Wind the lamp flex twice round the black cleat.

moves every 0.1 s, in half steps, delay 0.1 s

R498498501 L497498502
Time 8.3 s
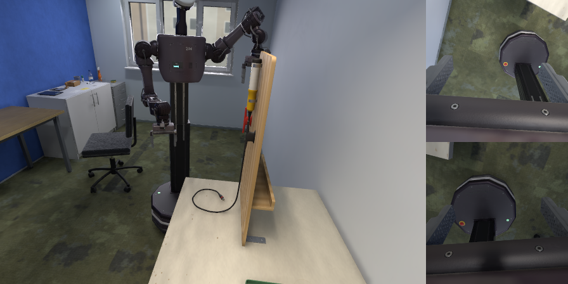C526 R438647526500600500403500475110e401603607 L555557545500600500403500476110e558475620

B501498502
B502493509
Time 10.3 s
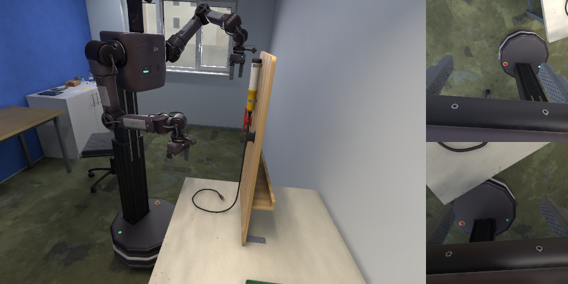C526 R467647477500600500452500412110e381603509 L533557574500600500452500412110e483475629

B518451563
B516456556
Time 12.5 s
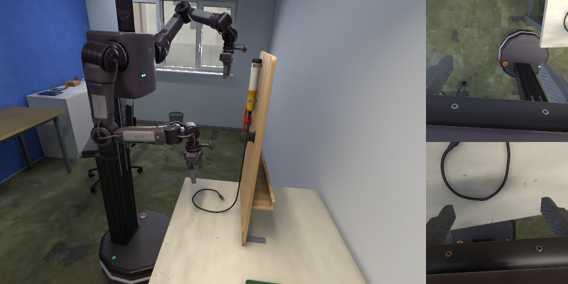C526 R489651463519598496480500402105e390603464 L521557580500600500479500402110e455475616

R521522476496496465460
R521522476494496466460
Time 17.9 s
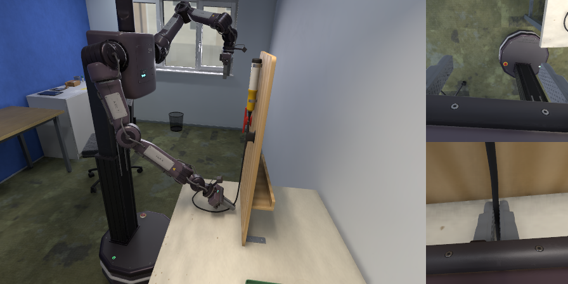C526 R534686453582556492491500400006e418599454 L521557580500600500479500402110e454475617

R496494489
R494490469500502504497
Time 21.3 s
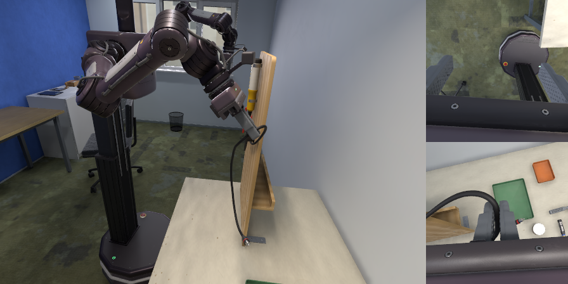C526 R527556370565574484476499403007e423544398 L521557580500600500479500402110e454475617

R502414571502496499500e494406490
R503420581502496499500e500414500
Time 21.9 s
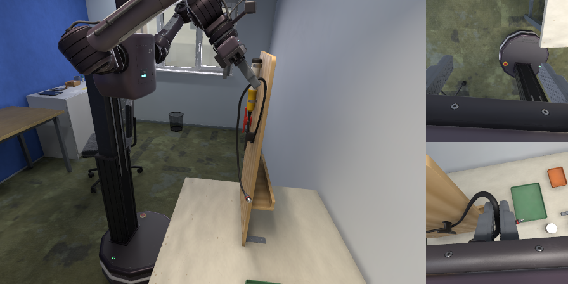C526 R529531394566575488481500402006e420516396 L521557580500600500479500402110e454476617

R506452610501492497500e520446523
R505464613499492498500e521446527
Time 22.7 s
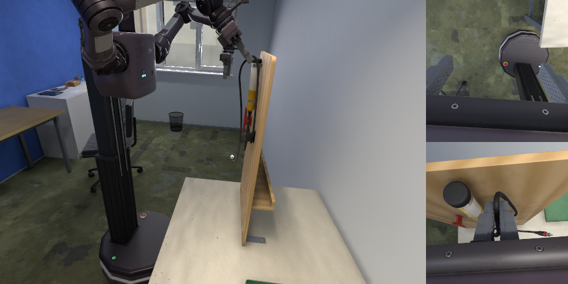C526 R530521444567574494492499400006e426491407 L521557580500600500479500402110e454475617

R486536603495492499500e537482536
R496546601495490499500e547492537
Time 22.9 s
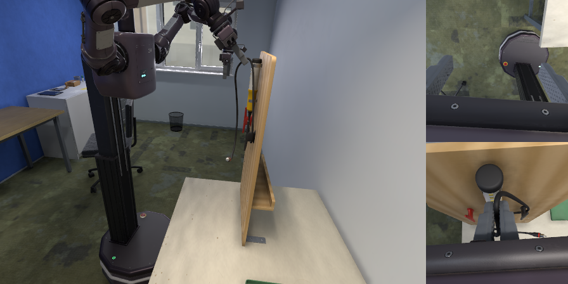C526 R528525456566575494494497400006e427487411 L520557580500600500479500402110e454476617

R501554597493486500500e551498540
R502564591493484500500e551504540
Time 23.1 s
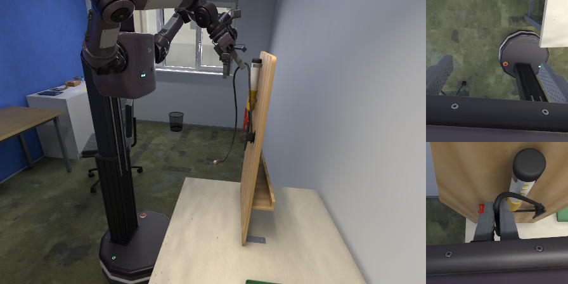C526 R529531467567574495498495400006e432486415 L521557580500600500479500402110e454475617

R503572584493486500500e551508540
R502580575493486500500e551516540
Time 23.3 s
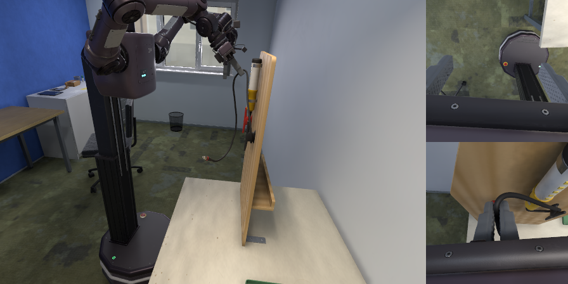C526 R529538476567574496503492400006e437486419 L521557580500600500479500402110e454475617

R500586567493488500500e550524538
R497594555495488499500e547530533
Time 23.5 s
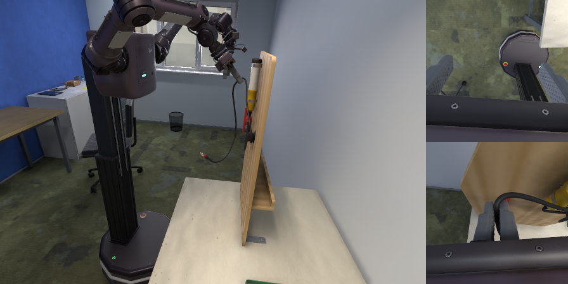C526 R530548484567575497508489401007e443487424 L521557580500600500479500402110e454475617

R499590542495488499500e542532524
R499572526496490498500e531530517
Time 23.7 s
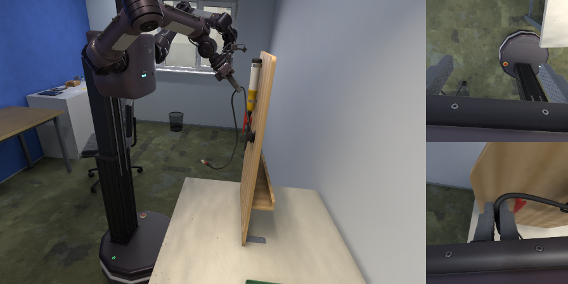C526 R530559490567574498512487402007e448490427 L521557580500600500479500402110e454476617

R497548511497494499500
R495522503
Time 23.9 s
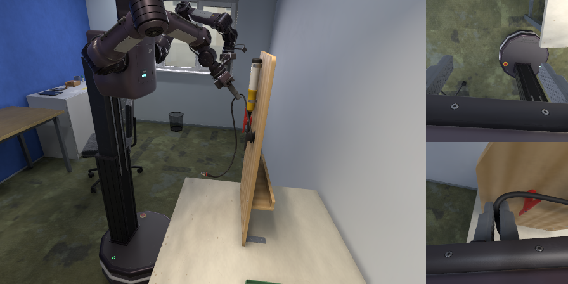C526 R531564492567574499514486402007e451493429 L521557580500600500479500402110e454475617

hold
hold
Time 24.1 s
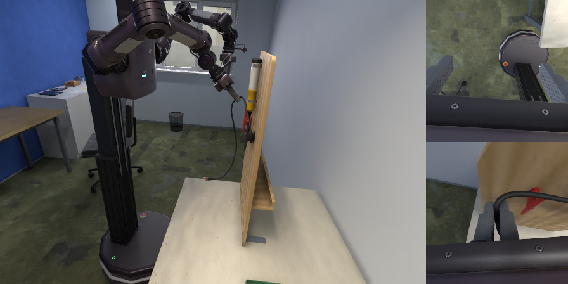C526 R531568492567574499515485402006e452494429 L521557580500600500479500402110e454476617

R496498500
hold
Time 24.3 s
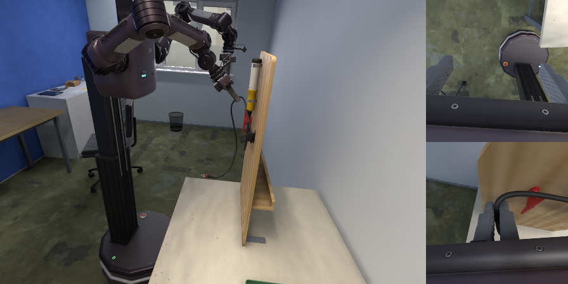C526 R531567492567574499515485402006e452494429 L521557580500600500479500402110e454476617

hold
hold
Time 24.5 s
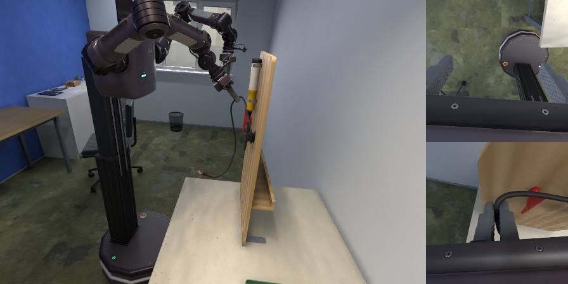C526 R531568492567574499515485402006e452494429 L521557580500600500479500402110e454476617

hold
hold
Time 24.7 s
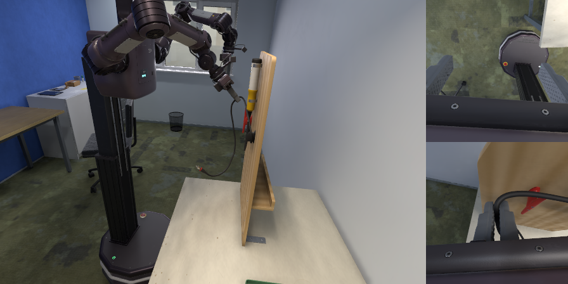C526 R531568492567574499515485402006e452494429 L521557580500600500479500402110e454476617

hold
hold
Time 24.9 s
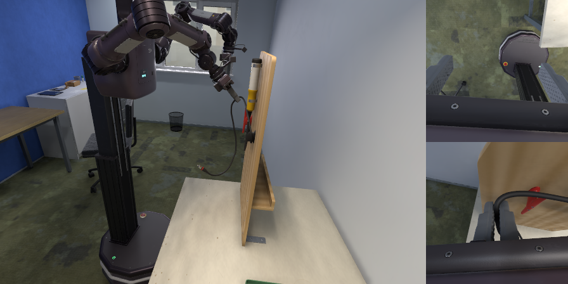C526 R531568492567574499515485402006e452494429 L521557580500600500479500402110e454476617

hold
R498520504500498500500
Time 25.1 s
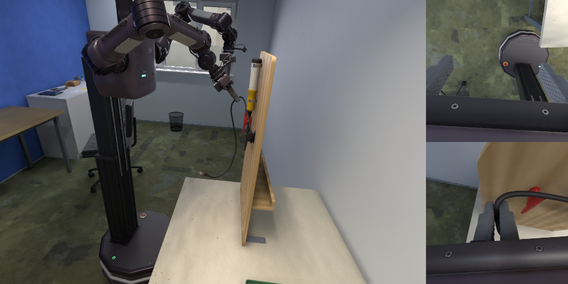C526 R531568492567574499515485402006e452494429 L521557580500600500479500402110e454476617

R498544508497496499500
R499574510496494500500e525530515
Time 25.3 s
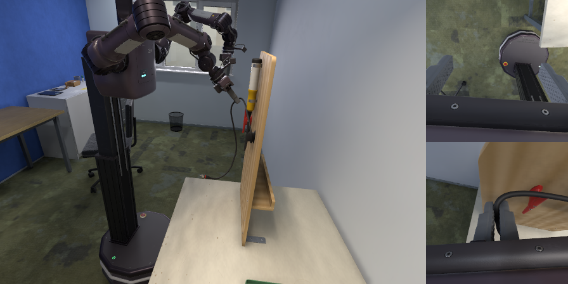C526 R531569493567574500515485402006e453495430 L521557580500600500479500402110e454476617

R501598506496494500500e530544515
R500608496e527556507
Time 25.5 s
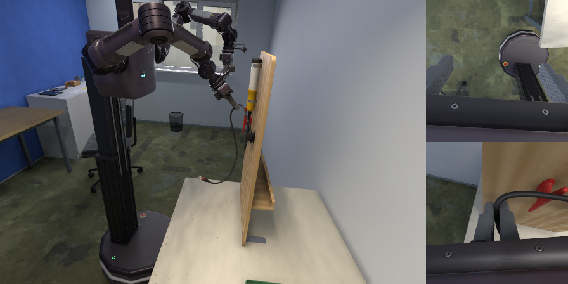C526 R531580494567574499518483403006e455498431 L521557580500600500479500402110e454475617

R497608483e520558498
R498604469503502501500e513556490
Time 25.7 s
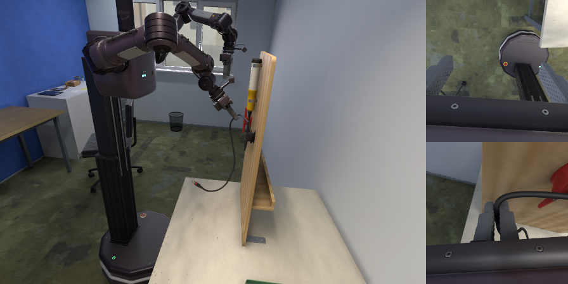C526 R532592493567574499519482403006e458504432 L521557580500600500479500402110e454475617

R499600459504506500500
R502596448506508499500e496574465
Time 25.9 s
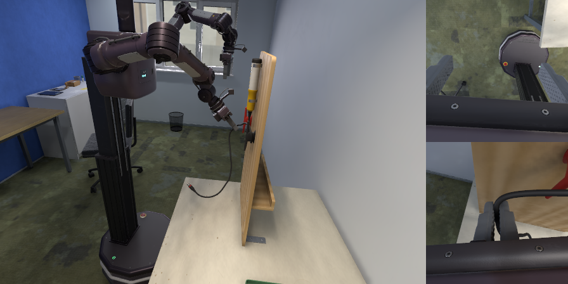C526 R532604490567574499517484403006e460510431 L521557580500600500479500402110e454475617

R505594437507510500500
R509586428507512500500e481566460
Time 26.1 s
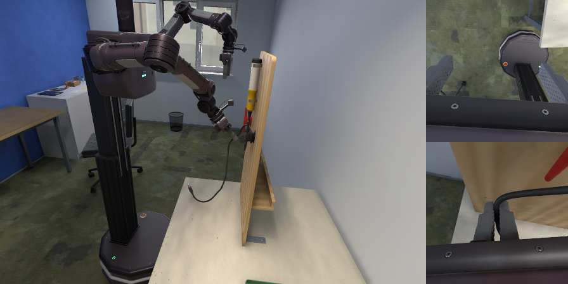C526 R532615484567574498514486402006e460518428 L521557580500600500479499402110e454475617

R510578422509514499500e475564461
R508570414512514500500e467558455
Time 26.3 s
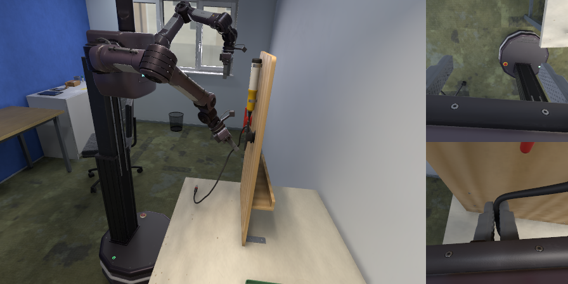C526 R534624476567574497509488401006e458525423 L521557580500600500479500402110e454475617

R507560408512514500500e462554458
R506548402511516498500
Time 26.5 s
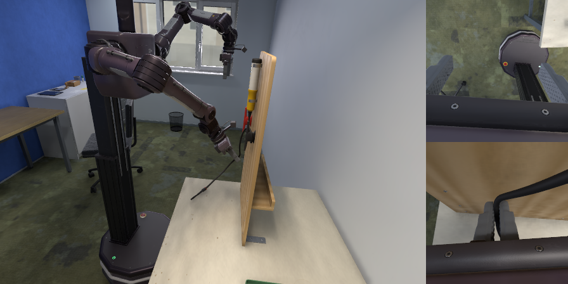C526 R535632466567575497503493400006e454531418 L521557580500600500479499402110e454476617

R503542397509516499500e461536465
R499530394507512500500
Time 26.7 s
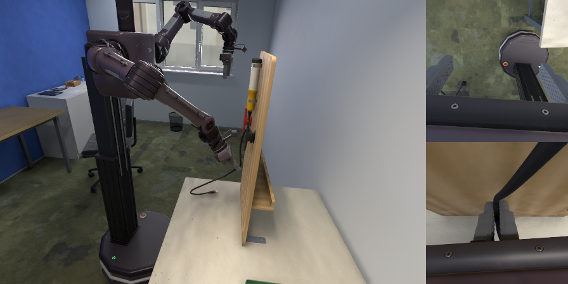C526 R536637455567574495497496400006e449536414 L521557580500600500479500402110e454475617

R497520391506510499500
R493508388
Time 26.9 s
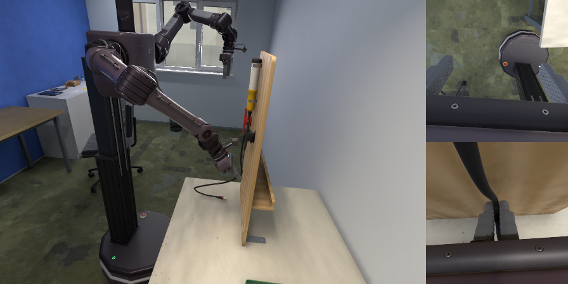C526 R535640443566575494493499400006e444539409 L521557580500600500479500402110e454476617

R490498390
R490482390
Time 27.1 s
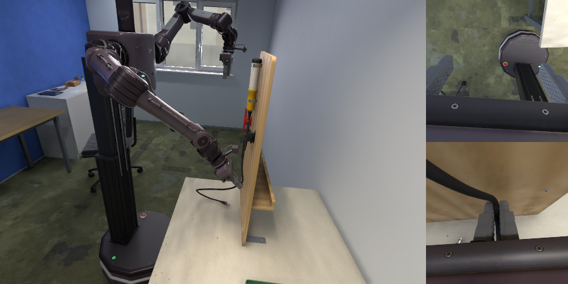C526 R535641431567574494491500400006e439539406 L521557580500600500479500402110e454475617

R491470392
R490454399
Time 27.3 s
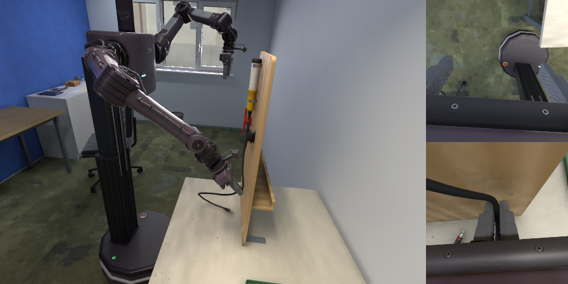C526 R534638419567574494491500400006e434538402 L521557580500600500479500402110e454475617

R488442408
R488430415
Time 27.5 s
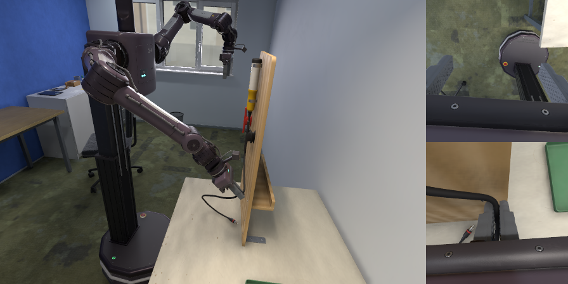C526 R532633408567574494491500400006e428535398 L521557580500600500479500402110e454475617

R486418425
R490408439
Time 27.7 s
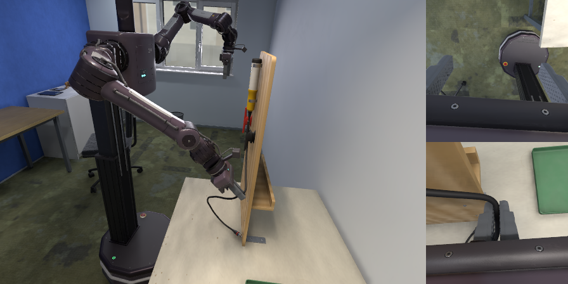C526 R531625399567574494491500400006e422532396 L521557580500600500479500402110e454475617

R491402449e469466490
R495394464e475464493
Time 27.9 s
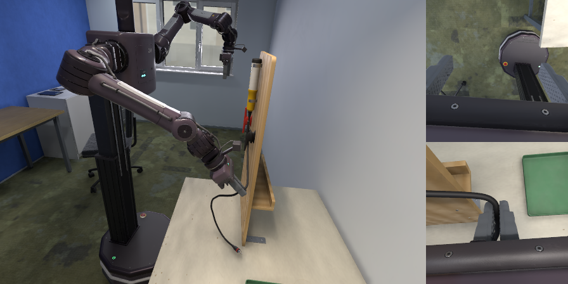C526 R530615393567574494491500400006e417529394 L521557580500600500479500402110e454475617

R496390477
R496388493
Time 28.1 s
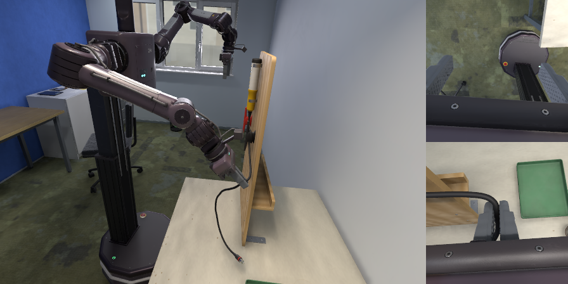C526 R529603389567574494491500400006e413525393 L521557579500600500479500402110e454475617

R498386508
R501388525
